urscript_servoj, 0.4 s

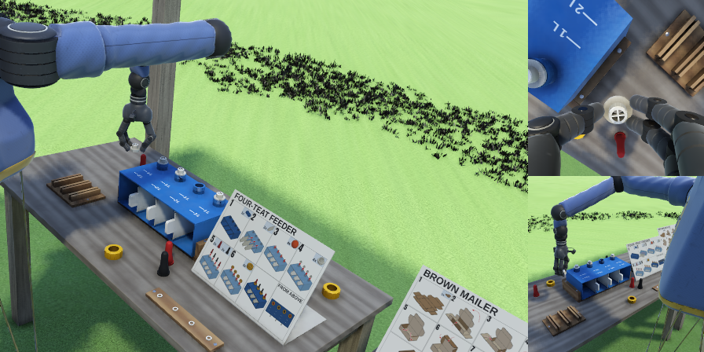R joints 93 29 -113 96 -68 0 55, 784 -136 202, 1 0 -100, -19 98 0, 30, tips 0 -27 176, 15 27 178, -15 25 178. Torso joints 884. Base. Camera -1003 -1114 1093, 88 22 -43, 31 -94 14
servoj([1.6250, 0.5114, -1.9751, 1.6699, -1.1817, -0.0051, 0.9610])
rq_move(204)
set_thumb([0.000, -0.027, 0.176])
set_index([0.015, 0.027, 0.178])
set_middle([-0.015, 0.025, 0.178])
set_torso([0.884])
set_base([0.000, 0.000, 0.0000])

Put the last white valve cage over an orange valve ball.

servoj([1.7013, 0.6641, -1.9905, 1.7831, -1.2161, 0.0223, 0.9132])
rq_move(228)
set_thumb([0.000, -0.018, 0.174])
set_index([0.015, 0.020, 0.176])
set_middle([-0.015, 0.018, 0.176])
set_torso([0.882])
set_base([0.000, 0.000, 0.0002])
